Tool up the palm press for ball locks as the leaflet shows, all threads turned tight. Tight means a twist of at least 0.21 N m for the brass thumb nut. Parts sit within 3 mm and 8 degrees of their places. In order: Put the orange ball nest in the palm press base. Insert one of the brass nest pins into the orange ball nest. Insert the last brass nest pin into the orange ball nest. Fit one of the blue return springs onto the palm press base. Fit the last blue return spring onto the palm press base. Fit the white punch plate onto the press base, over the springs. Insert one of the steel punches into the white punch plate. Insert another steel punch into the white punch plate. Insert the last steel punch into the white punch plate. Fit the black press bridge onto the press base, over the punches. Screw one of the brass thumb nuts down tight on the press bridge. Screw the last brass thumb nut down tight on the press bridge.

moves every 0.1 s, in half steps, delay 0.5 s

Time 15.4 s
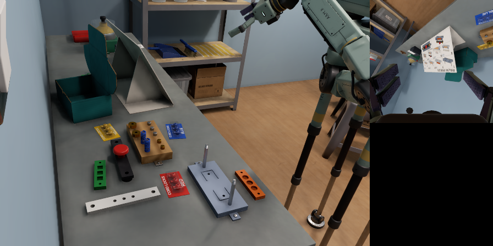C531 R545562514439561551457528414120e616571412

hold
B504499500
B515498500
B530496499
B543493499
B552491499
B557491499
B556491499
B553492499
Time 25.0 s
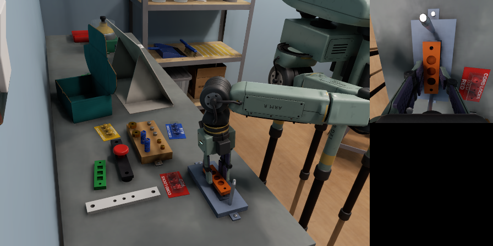C531 R528641414513599500408512463031e610578401

R498500504502500501500
R499502502504500502500
R500502500505500503500
R500502500505500503500
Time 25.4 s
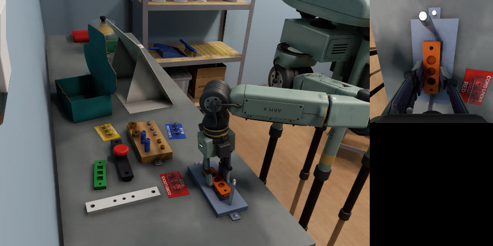C531 R528643414514599500408513462031e609578401

R498502499504500502500
R496500498
R498500499500500504500
R501500498497500510500
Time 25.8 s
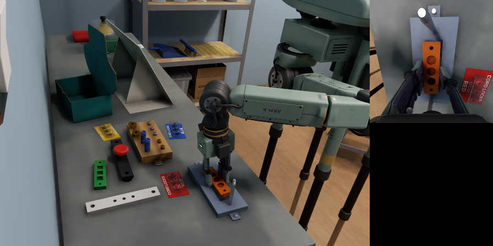C531 R528643414513599502408513462031e610579401

R503502499495500513500
R502502501493500514500
R502502501494500511500
hold
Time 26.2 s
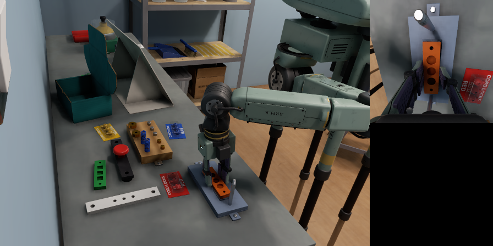C531 R528643414512599504408512463031e611580401

hold
R500500500500500500500
hold
hold
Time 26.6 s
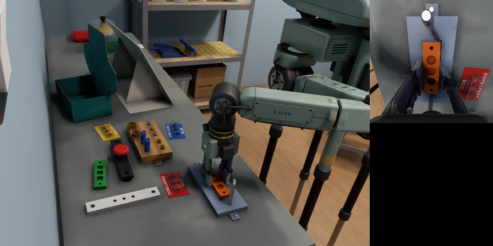C531 R528644414502600500407502463031e617582402

R500502500500500500510
hold
hold
hold
hold
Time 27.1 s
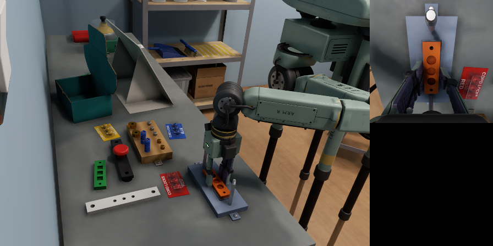C531 R529644414501600500407501463031e618582402

hold
hold
hold
R500482500
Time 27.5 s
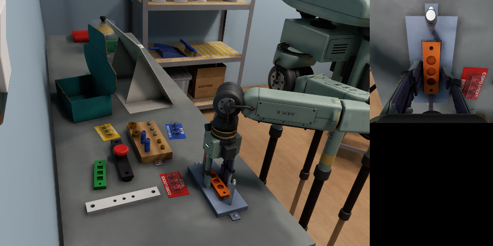C531 R529644414501600500407501463041e618582402

R500464500499500502480
R497448501496500503500
R493434505493500505500
R481426515486500513500
R468428526482500522500
R453438539481500524500
R440448550485500524500
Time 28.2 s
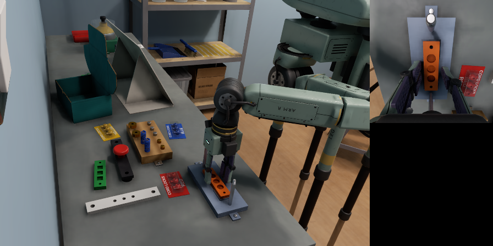C531 R528639414500600499407500463040e618579403

R431462559494500517500
R426474565503500508500
R424486569510502498500
R428494566514502491500e381512486
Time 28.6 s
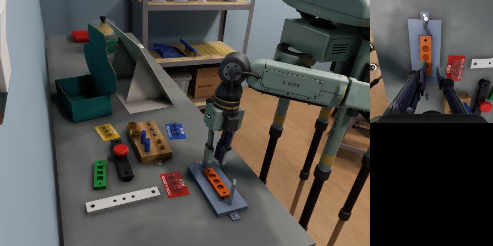C531 R523623419488598488408484464021e617571405

R430502565516502481500e370520491
R437512560517500475500
R448522548514500478500
R460532538509500482500
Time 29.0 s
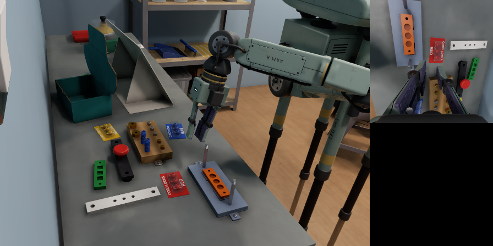C531 R508615432478596485410474464021e600564403

R477534522506500489500
R491528509
R499514502
hold
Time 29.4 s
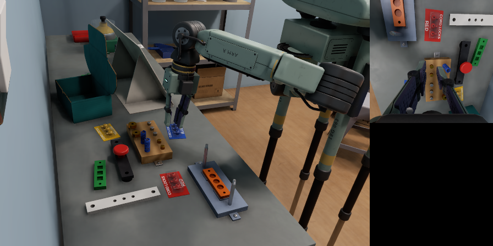C531 R493617446493600497408492463021e573566404

hold
hold
R499518497
R499538497
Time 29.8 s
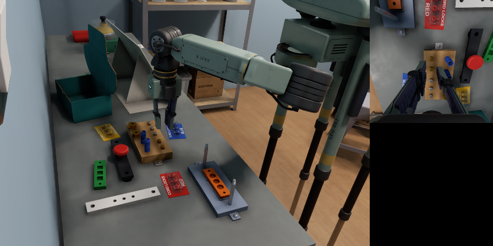C531 R489623450500600500407500463021e567569405

R498552499
R500554500
R500550500
R500544500
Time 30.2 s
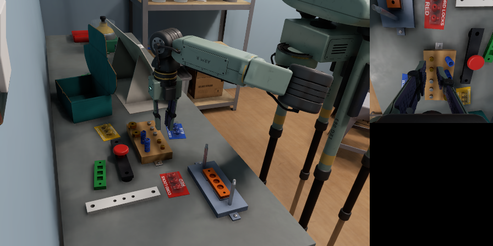C531 R489623450500600500407500463021e567569404

R500534500
R500524500
R500510500
hold
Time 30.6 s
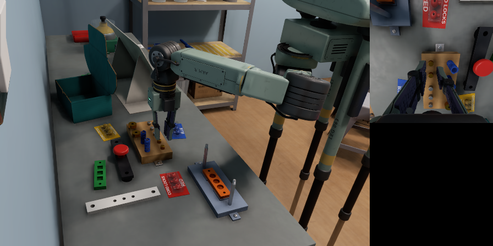C531 R489635449500600500407500463021e566574403

R500500500
hold
R500500500500500500478
hold
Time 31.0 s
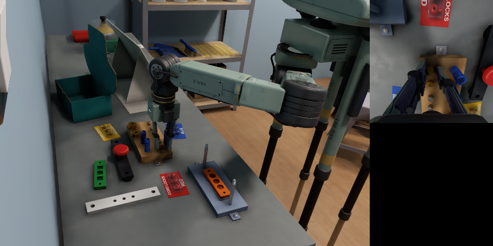C531 R489641449500600500407500463021e566577403

hold
hold
hold
hold
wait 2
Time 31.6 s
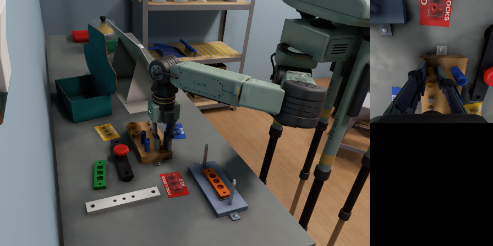C531 R489641449500600500407500463014e566577403

hold
hold
R500482500
R500462500
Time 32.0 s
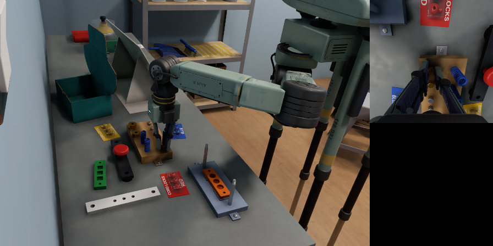C531 R489641449500600500407500463011e566577403

R501444498499500502500
R505430494497502505500
R517424480494502515500
R529428466489502526500
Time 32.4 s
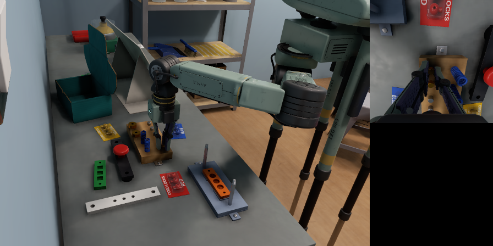C531 R489641449500600500407500463011e566576403

R544440450484504528500
R555454438483504525500
R564468429485504515500
R571478424487504503500
